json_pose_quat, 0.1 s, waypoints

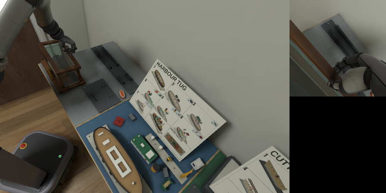R 471 -170 947, -18 15 -97, 75 -62 -23, 15, tips 12 33 105, 19 60 105, 5 60 105, -9 31 51. Base. Camera -156 -669 1565, 60 1 -80, 22 -96 15
{"arm": {"position": [0.471, -0.170, 0.947], "rotation": [0.106, -0.899, -0.423, 0.050], "gripper": 0.015, "thumb": [0.012, 0.033, 0.105], "index": [0.019, 0.060, 0.105], "middle": [0.005, 0.060, 0.105], "ring": [-0.009, 0.031, 0.051]}, "base": [0.000, 0.000, 0.000]}

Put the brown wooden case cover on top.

{"arm": {"position": [0.469, -0.169, 0.938], "rotation": [0.105, -0.899, -0.422, 0.048], "gripper": 0.000, "thumb": [0.014, 0.055, 0.095], "index": [0.019, 0.050, 0.103], "middle": [0.004, 0.050, 0.101], "ring": [-0.009, 0.032, 0.051]}}
